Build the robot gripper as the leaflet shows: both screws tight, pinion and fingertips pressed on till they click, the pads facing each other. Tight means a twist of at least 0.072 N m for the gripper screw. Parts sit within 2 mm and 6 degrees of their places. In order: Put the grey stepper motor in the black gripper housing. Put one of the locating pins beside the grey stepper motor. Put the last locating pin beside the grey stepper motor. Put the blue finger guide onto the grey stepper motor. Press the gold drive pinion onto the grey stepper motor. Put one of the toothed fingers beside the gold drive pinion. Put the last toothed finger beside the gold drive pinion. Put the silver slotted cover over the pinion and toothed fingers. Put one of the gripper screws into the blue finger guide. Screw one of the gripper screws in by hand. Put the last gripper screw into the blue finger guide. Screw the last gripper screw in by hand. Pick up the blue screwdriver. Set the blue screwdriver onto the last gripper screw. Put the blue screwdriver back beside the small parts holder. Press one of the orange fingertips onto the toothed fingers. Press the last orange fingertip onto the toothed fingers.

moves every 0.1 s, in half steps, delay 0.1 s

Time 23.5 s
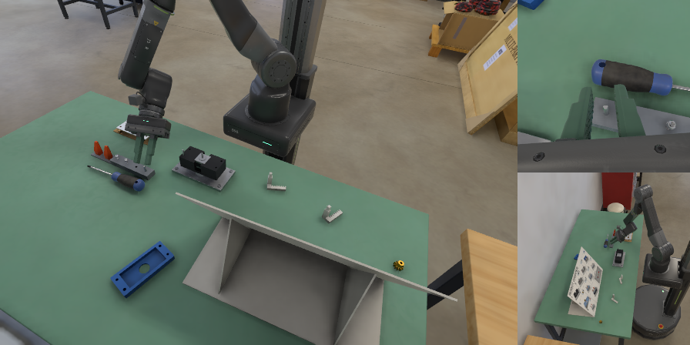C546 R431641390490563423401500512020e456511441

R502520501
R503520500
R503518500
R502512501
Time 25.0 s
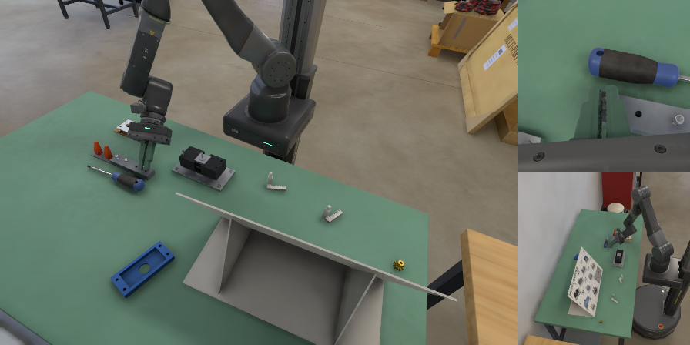C546 R431646390491563423401500512004e451516440

R504488501
R504474501
R512452501502498501500
R523434502503494500500
R554426505504484501500
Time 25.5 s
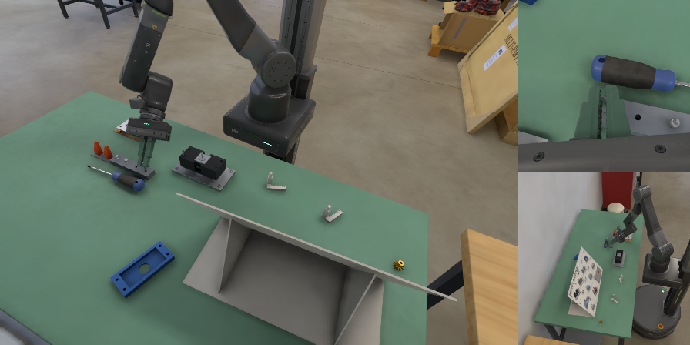C546 R432639390491563423401500511004e461508442

R584432507504474501500
R607446507504466501500
R618464508504462498500
R624480507501458498500
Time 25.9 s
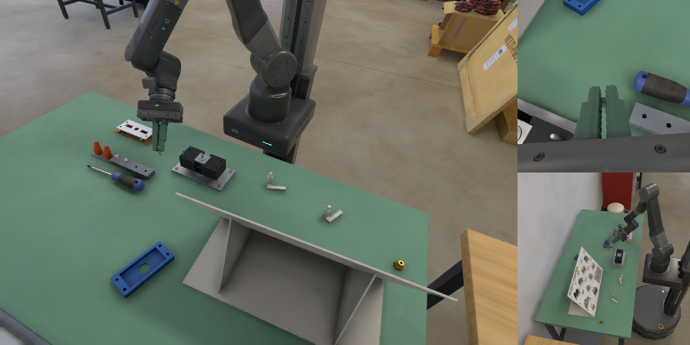C546 R451626391506566425400499491004e479497444

R624492510500458497500
R617502509497462498500
R604510507495466496500
R582518506495472496500
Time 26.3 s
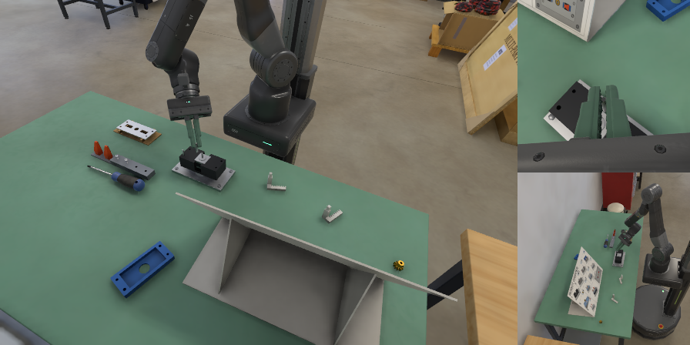C546 R476625393528565429407500463004e484496442

R561524505497480498500
R536524502498488499500
R517518500
R506510502
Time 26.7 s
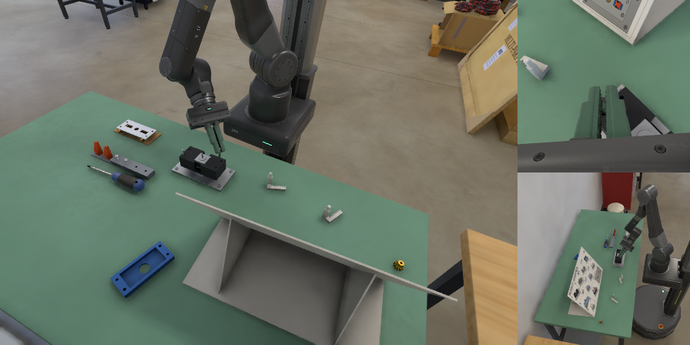C546 R487629393538563432412500452004e479499437

hold
R502500501
hold
hold
R500502500
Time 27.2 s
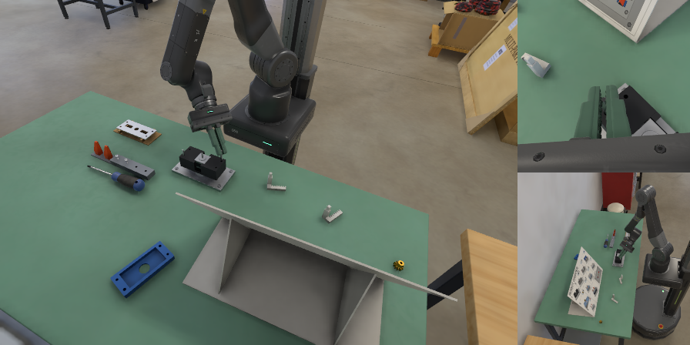C546 R487630393538563432412500452004e478499436

R500506500
R502508501
R502508501
R502508501
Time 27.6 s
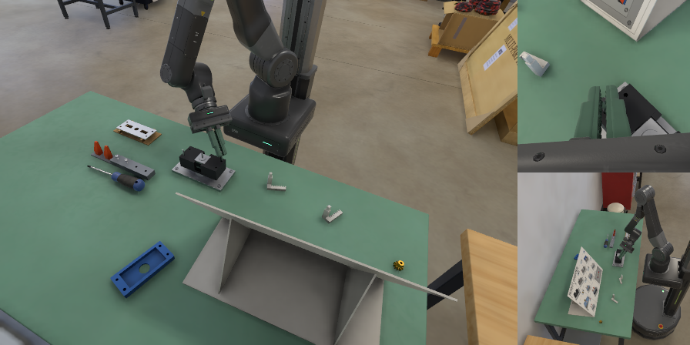C546 R487632393538563432412500452004e476501435

R500508500
R501510498
R503510500
R503508500
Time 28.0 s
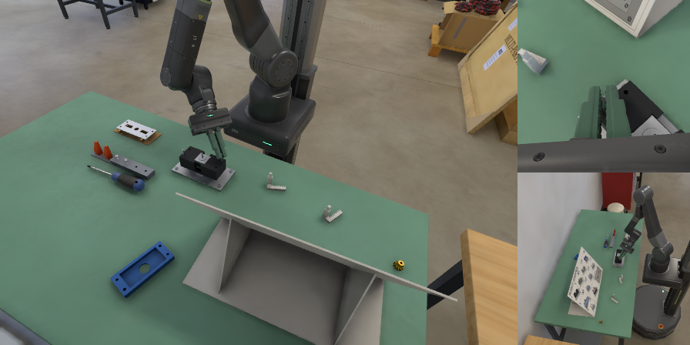C546 R487634393538563432412500452004e474502434

R503508500
R502508501
hold
hold
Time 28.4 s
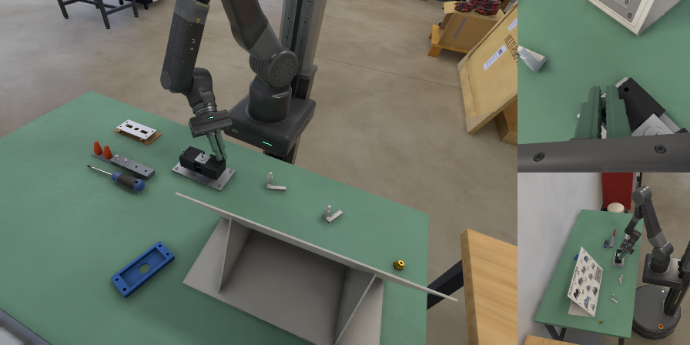C546 R487635393538563432412500452004e472504433

hold
R503500500499500502516
hold
hold
hold
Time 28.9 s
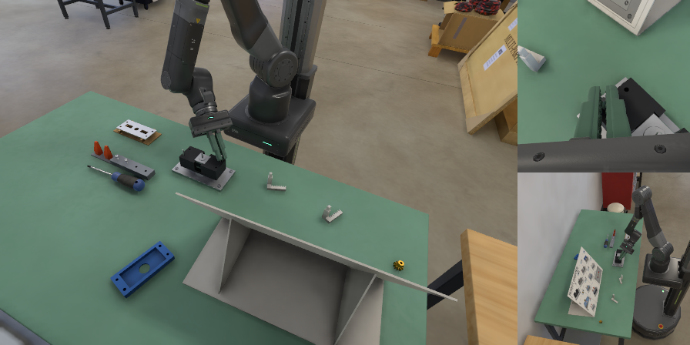C546 R487635393537563432412500452012e471504433

hold
R500500500
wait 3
R502488501
R501476498502498501500
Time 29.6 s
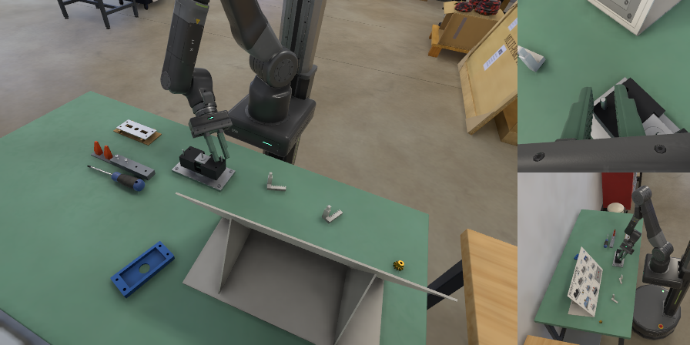C546 R487635393537563432412500452020e472503433

R496466485504490508500
R486464468505482516540
R476472448507468528540
R468484432510458534540
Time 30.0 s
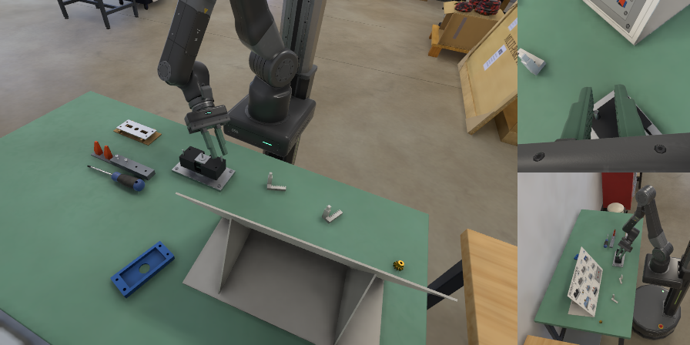C546 R485628389538568438418494443020e486497435

R462492423511452535540
R461496422511448535531
R462500423512446531500
R464500421511446528500
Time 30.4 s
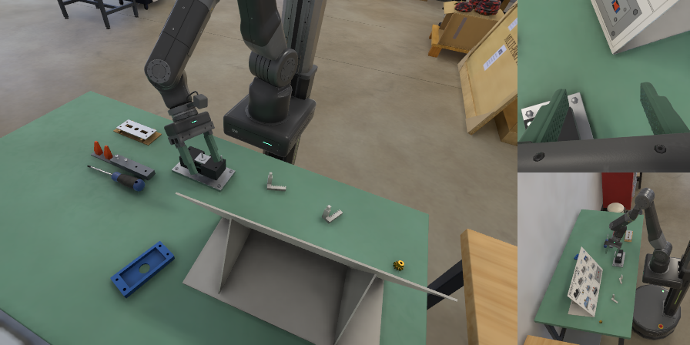C546 R477627372538583459448482416072e492498425

R462504423511444523500
R462506423511442518500
R462510423511440515500
R464510424511440513500
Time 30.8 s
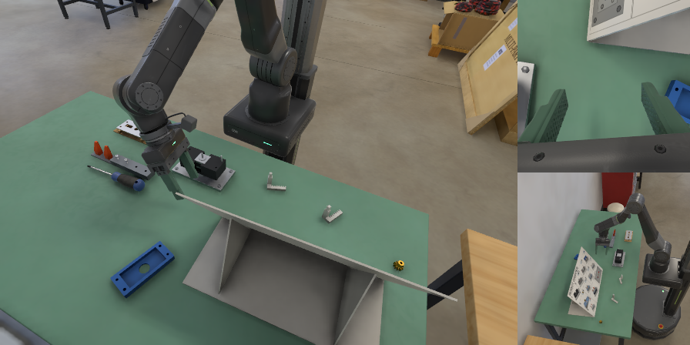C546 R468628355537591483491485401072e490507409

R463514426511440508500
R464516424514440505500
R462522423514440501500
R464528424514440495500
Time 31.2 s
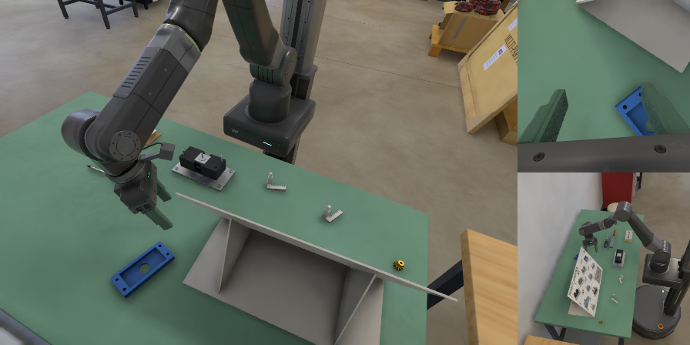C546 R460631338534594509537496407072e486525390

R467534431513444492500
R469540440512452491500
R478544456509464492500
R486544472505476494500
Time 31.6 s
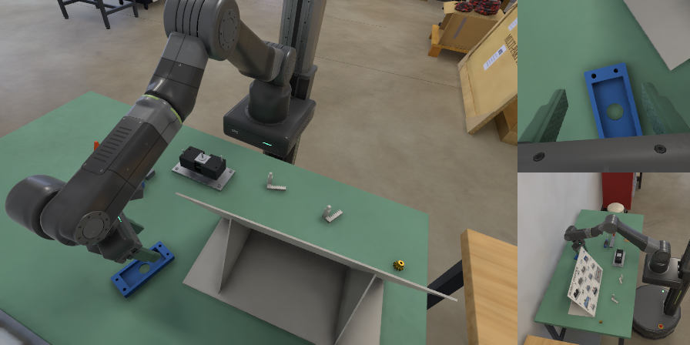C546 R452639323532590531569501428072e482551374

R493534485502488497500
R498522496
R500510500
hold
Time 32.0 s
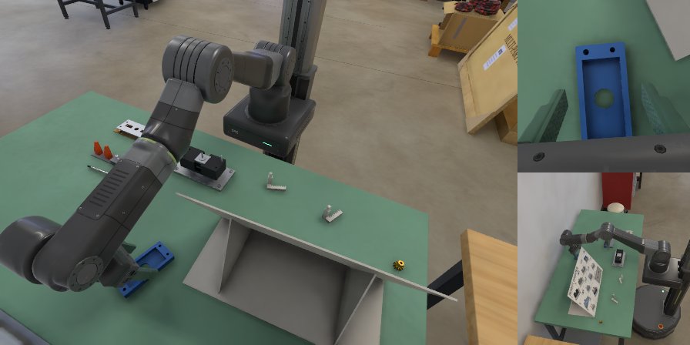C546 R451646320531588536575501434072e481559371

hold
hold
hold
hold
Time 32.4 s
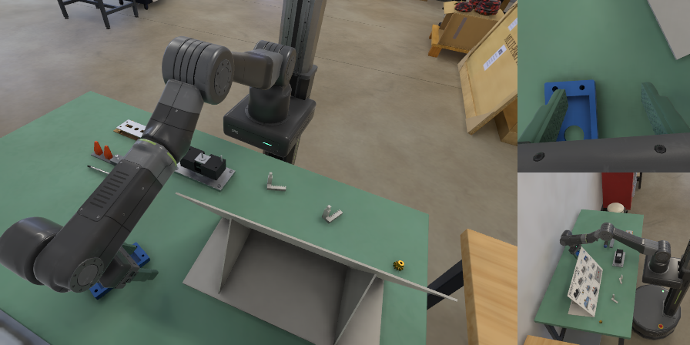C546 R451646320531588536575500434072e481559371

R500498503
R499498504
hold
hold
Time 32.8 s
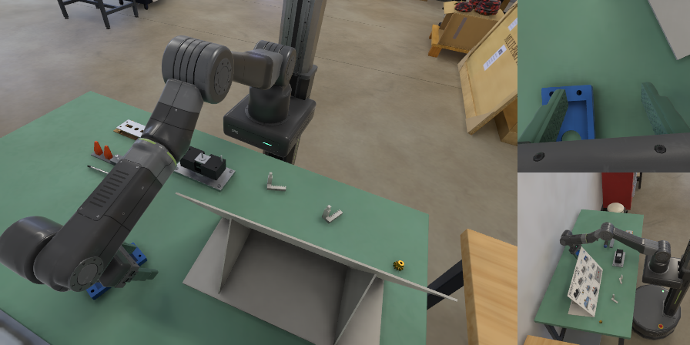C546 R451646321531588536575500434072e481558371

hold
R494494501495500504500
R487492501490500507500
R476490499484500515500
R464494496476502522500
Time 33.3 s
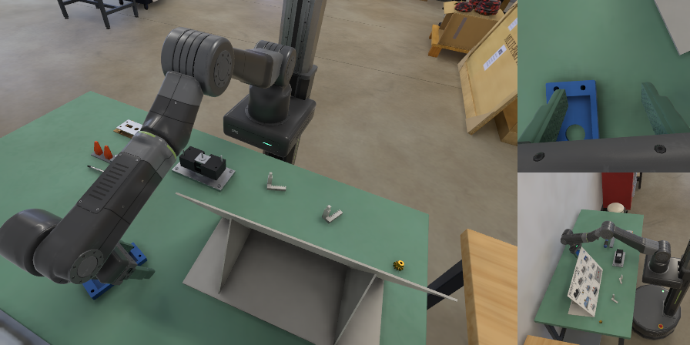C546 R448645320526592529575500434072e481553373

R455496494470502527500
R451500496467502528500
R458502496471500526500
R467506498477500521500
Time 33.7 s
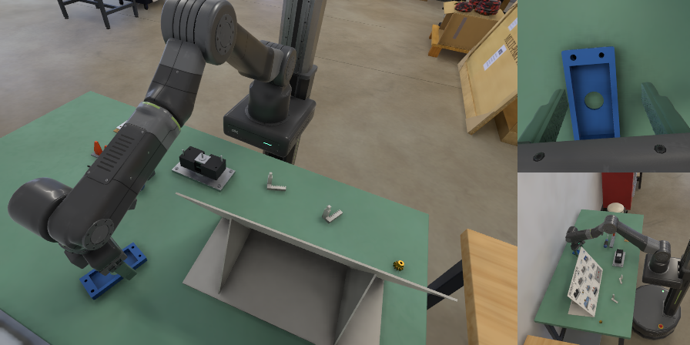C546 R438645319507599508574500433072e482541379

R480508497485500514500
R488508499491502508500
R494504501
hold
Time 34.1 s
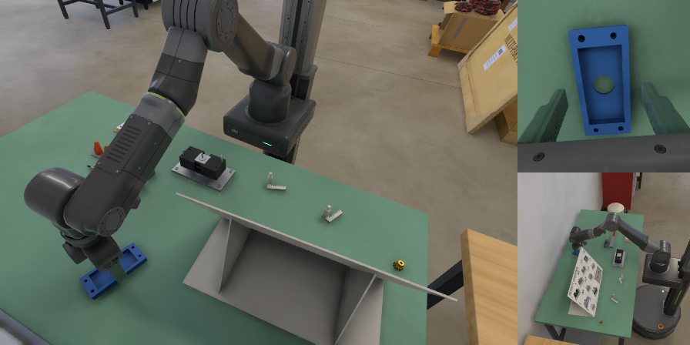C546 R435647318500600501574500432072e482539381

hold
R502500501
hold
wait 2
R502502501
